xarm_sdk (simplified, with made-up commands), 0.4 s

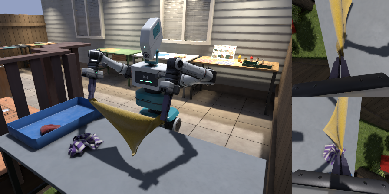R 598 -94 313, 38 17 -91, 92 -3 38, 3. L 595 398 314, 42 3 -91, -91 0 -42, 5. Base. Camera 1315 779 739, -77 -52 -37, -55 83 -1
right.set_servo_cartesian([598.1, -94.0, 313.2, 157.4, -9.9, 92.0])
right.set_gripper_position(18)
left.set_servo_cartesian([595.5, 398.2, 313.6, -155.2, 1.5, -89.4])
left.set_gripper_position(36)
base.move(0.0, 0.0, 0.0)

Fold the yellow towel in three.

right.set_servo_cartesian([598.0, -94.2, 313.3, 157.3, -9.8, 92.0])
right.set_gripper_position(0)
left.set_servo_cartesian([595.4, 398.3, 313.7, -155.2, 1.6, -89.6])
left.set_gripper_position(0)
base.move(0.0, -0.1, 0.0)
